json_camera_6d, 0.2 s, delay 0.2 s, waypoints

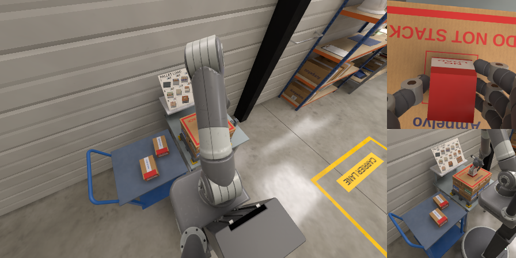R 113 -76 998, -17 28 95, 87 -40 27, 61, tips 0 -44 176, 30 40 178, 0 41 178, -30 42 178. Base. Camera 1130, 0 -57 -82
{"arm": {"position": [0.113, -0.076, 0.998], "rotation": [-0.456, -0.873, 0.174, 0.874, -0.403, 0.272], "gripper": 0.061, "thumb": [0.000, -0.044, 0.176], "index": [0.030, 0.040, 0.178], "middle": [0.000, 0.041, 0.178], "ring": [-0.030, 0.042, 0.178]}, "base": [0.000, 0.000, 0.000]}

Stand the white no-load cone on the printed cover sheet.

{"arm": {"position": [0.113, -0.076, 0.999], "rotation": [-0.447, -0.876, 0.180, 0.879, -0.393, 0.270], "gripper": 0.082, "thumb": [0.000, -0.057, 0.176], "index": [0.030, 0.054, 0.178], "middle": [0.000, 0.054, 0.178], "ring": [-0.030, 0.054, 0.178]}, "base": [0.000, 0.000, -0.001]}
